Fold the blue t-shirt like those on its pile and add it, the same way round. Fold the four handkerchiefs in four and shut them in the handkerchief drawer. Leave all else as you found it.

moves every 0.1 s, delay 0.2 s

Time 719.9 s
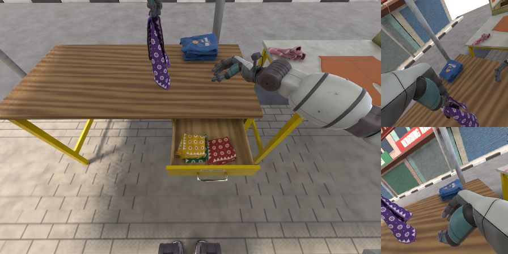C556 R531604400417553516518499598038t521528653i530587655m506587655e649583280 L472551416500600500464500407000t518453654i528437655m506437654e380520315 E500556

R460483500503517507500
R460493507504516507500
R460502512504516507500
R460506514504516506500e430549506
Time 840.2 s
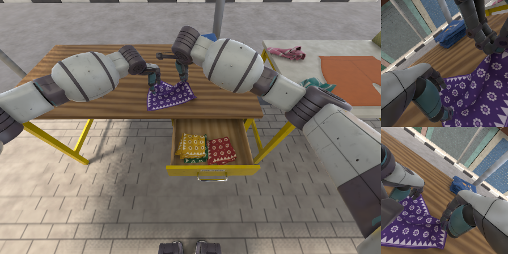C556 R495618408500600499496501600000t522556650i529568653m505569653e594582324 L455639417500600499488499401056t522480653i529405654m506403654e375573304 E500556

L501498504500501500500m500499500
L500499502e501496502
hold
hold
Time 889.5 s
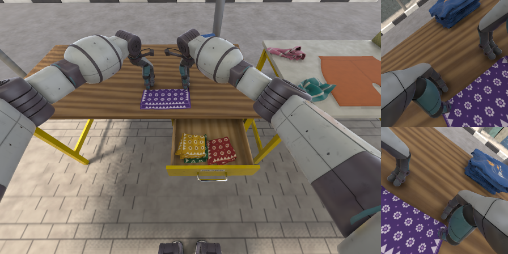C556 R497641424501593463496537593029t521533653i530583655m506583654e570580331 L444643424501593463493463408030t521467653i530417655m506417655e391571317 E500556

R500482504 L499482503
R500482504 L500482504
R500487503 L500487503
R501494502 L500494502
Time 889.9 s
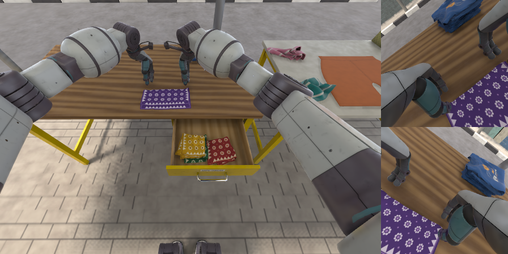C556 R497634426501593463495537593030t521533653i530583655m506583654e569577332 L444636426501593463493463407030t521467653i530417655m506417654e391567319 E500556

L500499500
R500500500
hold
R500499497501497501500t500498500i500502500m500502500 L500499499501503500500t500502500i500498500m500498500
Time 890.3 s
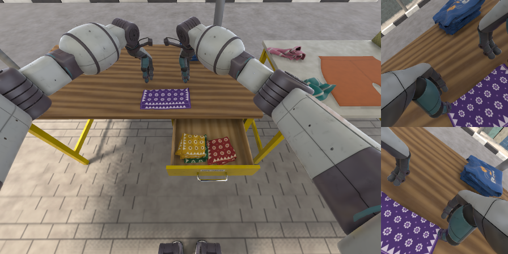C556 R497631427501593463495537593030t521533653i530583655m506583654e569575332 L444634426501593463493463407030t521467653i530417655m506417654e392566319 E500556

R501498493502491501500 L501498498503507500500
R501497489504487502500e521504496 L501498497504511499500
R500497488504486502500 L502497496504513498500
R502498488504485502500 L502497496505513498500
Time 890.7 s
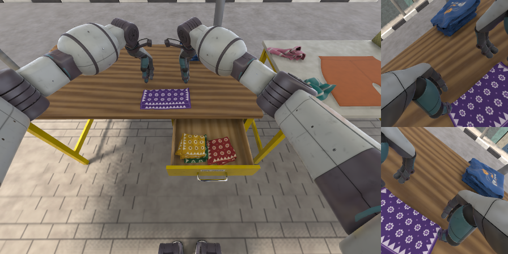C556 R497631425503594465488535593033t521532653i530585655m506585654e572576332 L444633426498594465487465407033t521469653i530415655m506415655e391566318 E500556

R501498488504485502500 L501497496505513499500
R501498488504485503500 L501498496504512499500
R501497488504486503500 L502497496504512498500
R502497488504486503500 L501498496505512498500
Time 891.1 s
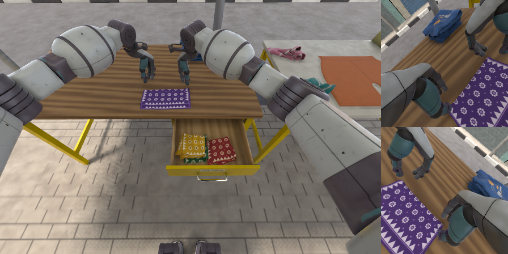C556 R497630420507596473467528590033t521531653i530585655m506585654e581578330 L445632425494596473468472409034t521469653i530415655m506415655e387567316 E500556

R502498488504486502500 L500498496505513498500e490500493
R501498488504485502500 L501498496504513498500
R501498488504485502500 L501497496504512499500
R502498488504485502500e516501494 L502498496504512499500
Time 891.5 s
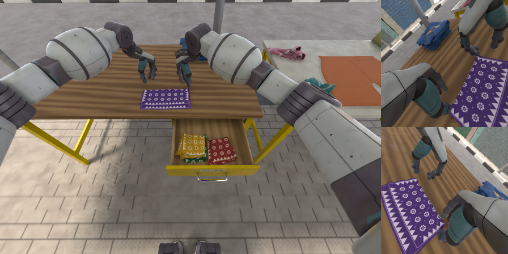C556 R498629416509598481448521583033t521531653i530585655m506585654e588581327 L445631423492598481452479415034t521469653i530415655m506415655e383568313 E500556

R502498488503486502500 L501498496505513498500
R499498489503486503500t500497500i500502500m500502500 L503498496504513498500t500502500i500498500m500498500
R494501488502485503500 L505501495502514498500
R491502488501485503500 L508502496501515497500
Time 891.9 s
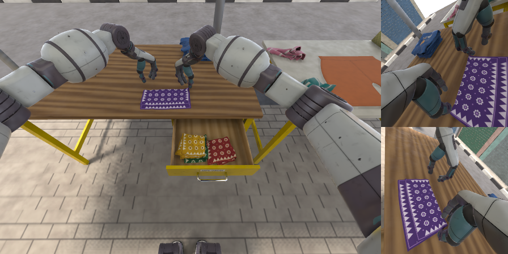C556 R499628411510599489431515571034t521531653i530585655m506585654e595582324 L446630422491599489436486424034t521469653i530415655m506415655e380568310 E500556

R489502488501485503500 L509503497501516496500
R489503488501485504500 L509503497501516497500
R489502488501485504500 L509502496501515497500
R489502488500485503500 L509502496501515497500
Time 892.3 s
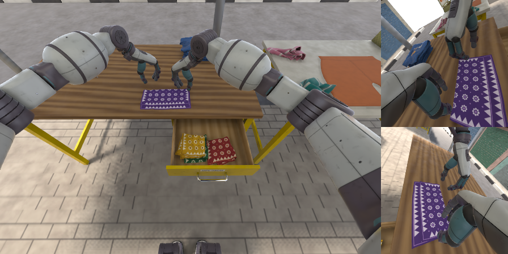C556 R495629406508600494416510554038t521529653i530587655m506587654e596584322 L449631421493600493421490440037t521471653i530413655m506413655e381571310 E500556

R489502488501485503500 L508503496501515497500
R489503488501485503500 L508503497501516497500e508501505
R490503488501485503500 L509503497502516497500e508502505
R490502488501485503500 L509502496502515497500
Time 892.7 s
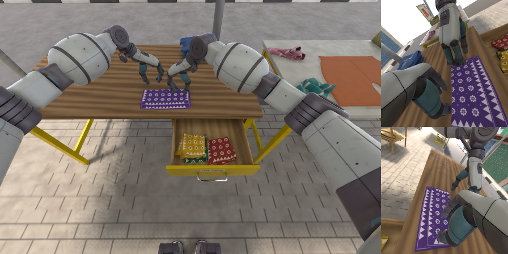C556 R490630401504600498406505534038t521529653i530587655m506587654e595586322 L453632419496600497409495459038t521471653i530413655m506413655e384573311 E500556

R490503488501485503500 L508503496501515497500
R485505490501486503500e490502503 L512505497500514498500
R476511493501489501500 L520510497498512499500
R471515496501490500500 L524514497497510500500
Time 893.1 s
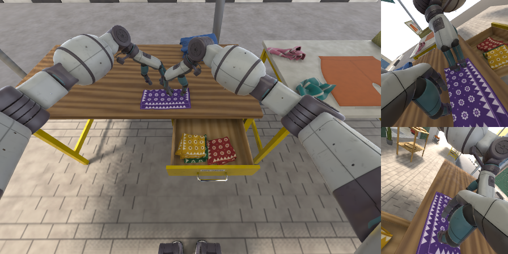C556 R486631396501600500401501513038t521529653i530587655m506587654e594589321 L457633418500600500402500480038t521471653i530413655m506413655e387575313 E500556

R469516497502490500500 L525515497497509500500
R474514499502493500500 L521514497498507500500
R481513500501497500500 L515513497
R490509501 L507509498
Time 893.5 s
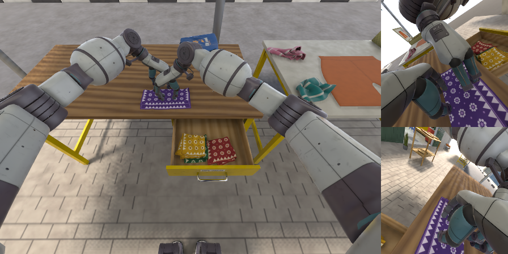C556 R474636394500600503400500498038t521529653i530587655m506587654e584590323 L467638416500600497400500495038t521471653i530413655m506413655e396577317 E500556

R497505501 L503505499
L501501500
hold
hold
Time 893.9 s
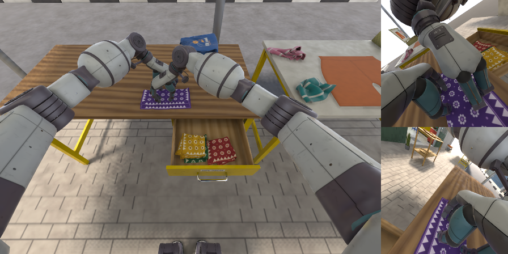C556 R470640395500600503400500497038t521529653i530587655m506587654e579591324 L470642416500600496400500496038t521471653i530413655m506413655e400579319 E500556

R501503501t500501500i500499500 L500503500t500499500i500501500m500501500
R501506502500499500500t501505500i500497500m500498500 L500507501
R501509502t500501500i500499500m500499500 L501509501
R501508503501499500500t500503500i500497500m500498500 L501508501
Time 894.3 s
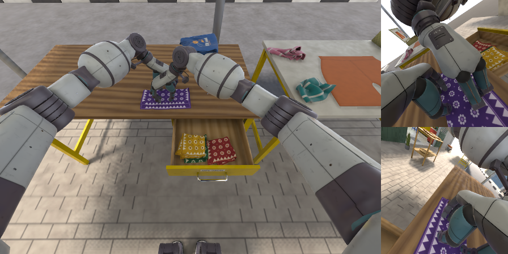C556 R470641395500600503400500497038t521529653i530587655m506587654e579592324 L469642416500600496400500496037t521470653i530413655m506413655e400579319 E500556

R501505502t500498500i500501500m500501500 L501505500
hold
Rm500501500
hold
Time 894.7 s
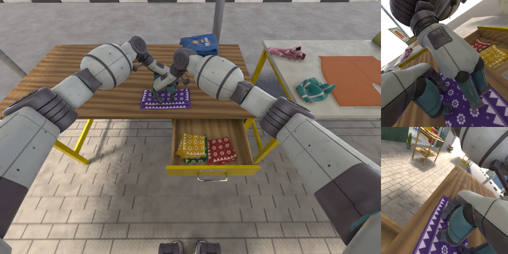C556 R471643396500600504400500496034t521531653i530585655m506586654e578593323 L470645416500600496400500496036t521470653i530414655m506414655e401580319 E500556

hold
R500502500 L500502500
R500503500 L500503500
R500503500 L500504500
R500503500 L500503500
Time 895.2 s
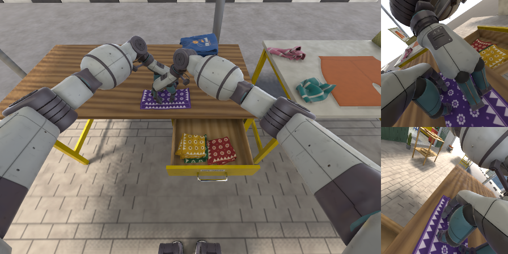C556 R471643396500600504400500496036t521530653i530586655m506586654e578593323 L470645416500600496400500496036t521470653i530414655m506414655e401580319 E500556

R500503500 L500504500
R500504500 Lt500501500
L499504500m500499500
hold
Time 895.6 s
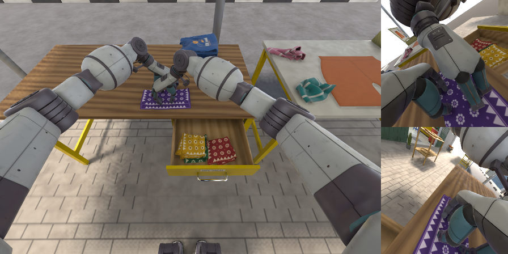C556 R471644396500600504400500496036t521530653i530586655m506586654e578593323 L470646416500600497400500496035t521470653i530414655m506414654e402581319 E500556

R501504500
Rt500500501
hold
Ri499500500 Lm500499501
Li500499500
R500504501t501500500 Lm500498501
Lt501501500
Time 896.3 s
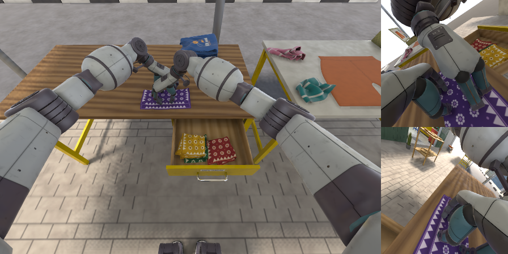C555 R471645396500600504400500496036t521530653i530586654m506586654e578593323 L470646416501600497400501496036t521470653i530414655m506414654e402581319 E500556

hold
Rt501500500i501501500
hold
R500504501500500499500i501501501
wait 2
R501504500 L499505500m500498501
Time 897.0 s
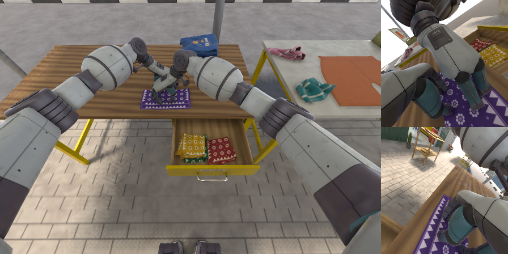C555 R470645397500600504400501496036t521530653i530586654m506586654e577593323 L470646416501600497400501496036t522471653i530414654m506414654e401581319 E500556

Lt500500499
Rt500499500
hold
Lt500501500m500499501
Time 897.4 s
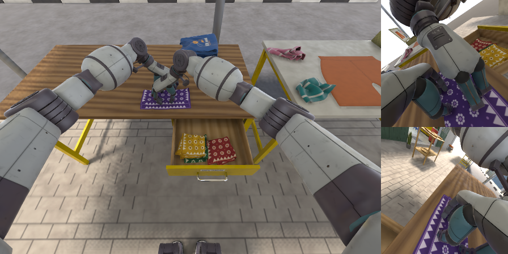C555 R470644397500600504400500496036t522530653i530586655m506586654e578593323 L470646416501600497400501496036t522470653i530414654m506414654e401581319 E500556

Ri500502500 Lt500497500i500502500m500501500
Rt500502500i500499500m500498500 Lt500493499i500505499m500502499
Rt500503500i500497500m500499500 Lt500489498i500507498m500503499
R501504500499500500500t500508499i500493499m500498500 L499504500500500500500t501489498i500508498m500504499
Rt501515496i500488497m500496498 L498504500t501488497i500509498m500505499
R501505501500500500500t502522494i500484496m500492498 Lt501488497i500509498m500505499
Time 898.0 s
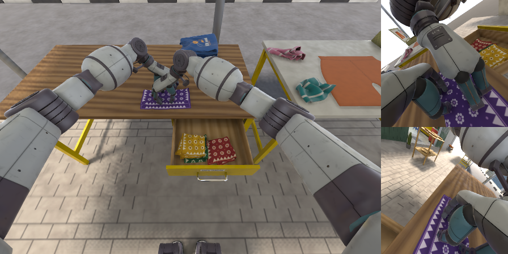C555 R470644396500600504400500496034t522531653i530585655m506585654e577593323 L470646416501600497400501496028t522465652i530417654m506416653e401581319 E500556

R501504501t502519494i500487496 L499504501500500500500t501488497i500509498m500505499
R501503500500500501500t502514496i500491497m500494499 L499504500t501490497i500508498m500505499
Rt501512496i499490497m500496499 L499504500500500499500t500493498m500505500
R501503500t501510497m501495499 Lt500493498i499506499m500504500
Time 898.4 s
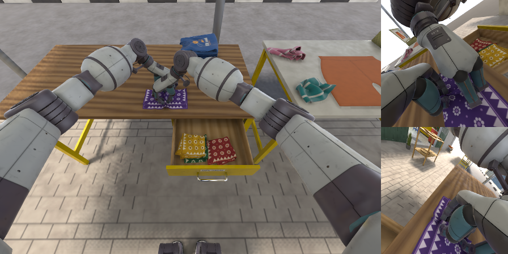C556 R471645396499600504400500496009t523547650i530574652m506578652e578594323 L470647416502600497400502496005t523451648i530428651m506422652e401582318 E500556

R501504500500500500500t501511497i500491498 L499504500m500504500
Rt501512496i500491497m501494499 Lt500491497i499508498m500504499
R501505501500500501500t501513496i500489497m500495499 L498505500499500499500t501490497i500508498m500505500
R501505501m500495499 L498506501t501489496i500509497
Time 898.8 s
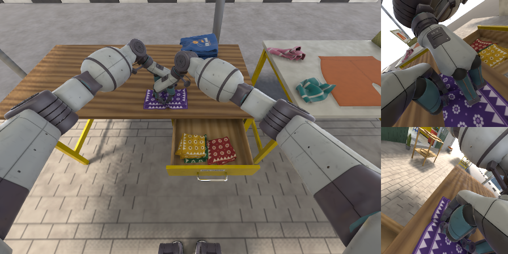C555 R471645396498600504400498496002t523550649i529571652m506575652e578594323 L470647416503600497400503496001t523449649i529429652m506426652e401582318 E500556

Rt501514495i500488496m500495499 Lt501487496i500511497m500505500
R501505501499500500500t501515494i499487496m500495499 L498506501500500500500t501486496m501505499
Rt501516494m500495499 Lt501486495i500512496
R502505500500500500500 L498507500500500499500t501484494i500514495m500506498
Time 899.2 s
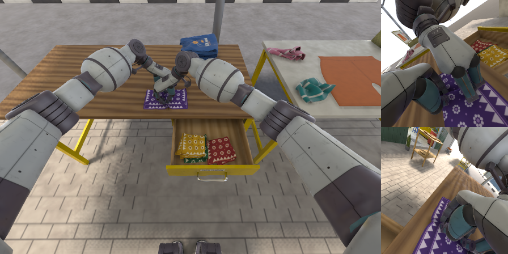C555 R471645397497600504400497496001t523550650i530570653m506573652e578595323 L470647416504600497400504496000t523449649i529430652m506429652e401583318 E500556

R502505501500500501500t502517494i500486495m500495499 L498507500
L498506501m500506498
R501505501t502518493m500495498 L498506501t501484494
Ri500485494m500494498 Lm501506498
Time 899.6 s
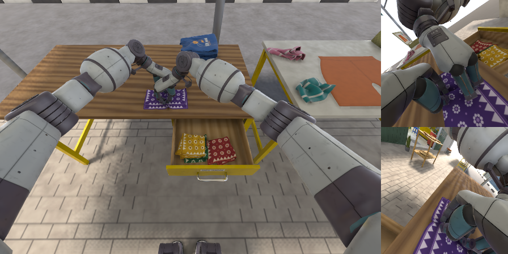C555 R471645397495600504400496496000t522550650i529570653m506572652e579595322 L469647416506600498400506496000t523449650i530430653m506430653e401583318 E500556

Li499515495
L498505501t501483494
hold
Ri499484494 Lt501482493i499516494m500506498
Lm500507498
hold
Lt501481492
R501505501t502519493 Li500517493
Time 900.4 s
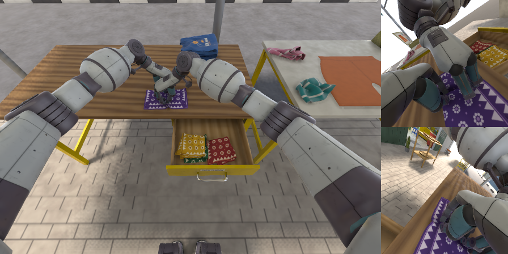C555 R471645397495600504400495496000t522551651i530570654m506570653e579595322 L469647416506600497400506496000t523449651i529429654m506432653e401583318 E500556

R501504501
R500501501500500498500 L499503501499500502500
R500497501500500497500m501494498 L500499501499500503500
R499493500500500496500 L501495501499500504500
R498489500500500496500t502519492i499483493 L501491501499499504500
R498485499 L501486500
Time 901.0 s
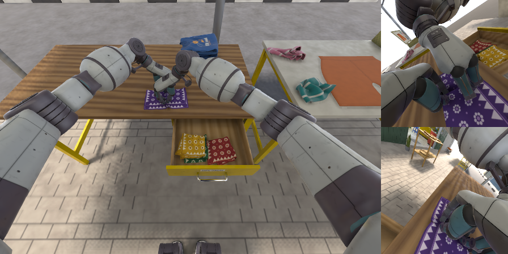C556 R471644396498600504400498496000t523551651i530570654m506570653e579594322 L469646416503600496400503496000t523449651i529429654m506433653e401582318 E500556

R499482499 L500482500500500501500
R500480500 L500481500
R500480501 L501481500
R500481500499500500500 L500481500
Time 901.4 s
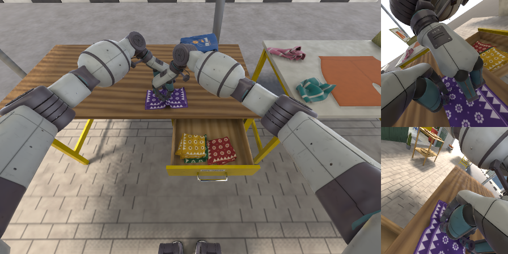C556 R471637396501600504400501496000t522551651i530570654m506570653e579591324 L469639416500600496400500496000t523449651i529430654m506434653e400579319 E500556

R500481500 L500480500
R500480500 L500479500e495489502
R500479500 L500479500e495488502
R501479500 L499479500
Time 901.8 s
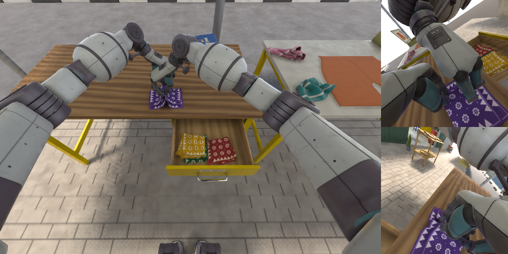C556 R471629396500600503400501496000t522551651i530570654m506570653e579588326 L470631416500600496400500496000t523449651i529430654m506434653e399576319 E500556

R500479500e503487505 L500479500
R500479500 L500479500
R500478500 L501479500
R500480500 L500481500
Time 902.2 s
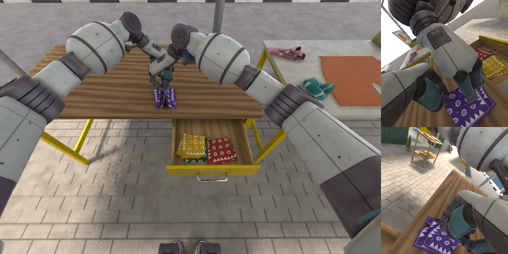C556 R471620396500600503400501496000t522551651i530570654m506570653e580584327 L469622416500600496400500496000t523449651i529430654m506434653e397572320 E500556

R500481501 L500482500
R500483500 L500482500
R500484500 L500484500
R500490500 L500490500
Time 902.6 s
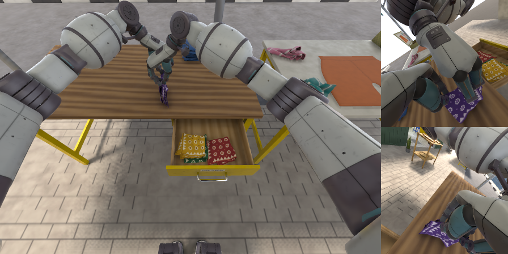C556 R471612396500600503400501496000t522551651i530570654m506570653e580579329 L469614416500600496400500496000t523449651i529430654m506434653e396569321 E500556

R500496500 L500496500
hold
hold
hold
